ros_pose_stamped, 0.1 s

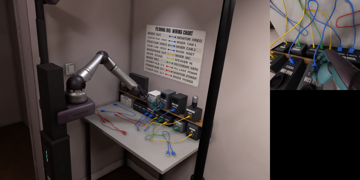R 676 -201 162, 74 -67 -3, -4 0 -100, 0, tips 21 35 107, 19 56 109, 6 44 64, -10 41 57, -20 38 54. Base. Camera -593 -1186 858, 66 67 -34, 72 -69 5
pose: {position: {x: 0.6765, y: -0.2007, z: 0.1619}, orientation: {x: -0.301, y: 0.651, z: -0.641, w: 0.273}}
gripper: {position: 0.0000}
thumb: {thumb_x: 0.0205, thumb_y: 0.0350, thumb_z: 0.1066}
index: {index_x: 0.0186, index_y: 0.0559, index_z: 0.1085}
middle: {middle_x: 0.0061, middle_y: 0.0441, middle_z: 0.0638}
ring: {ring_x: -0.0102, ring_y: 0.0413, ring_z: 0.0571}
little: {little_x: -0.0203, little_y: 0.0379, little_z: 0.0540}
base: {forward: 0.0000, left: 0.0000, turn_left: 0.000}

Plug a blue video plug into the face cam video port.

pose: {position: {x: 0.6839, y: -0.2005, z: 0.1629}, orientation: {x: -0.301, y: 0.650, z: -0.641, w: 0.275}}
thumb: {thumb_x: 0.0221, thumb_y: 0.0627, thumb_z: 0.0855}
index: {index_x: 0.0255, index_y: 0.0288, index_z: 0.0848}
middle: {middle_x: 0.0061, middle_y: 0.0441, middle_z: 0.0637}
ring: {ring_x: -0.0105, ring_y: 0.0415, ring_z: 0.0565}
little: {little_x: -0.0194, little_y: 0.0379, little_z: 0.0548}
base: {forward: 0.0001, left: 0.0000, turn_left: 0.000}
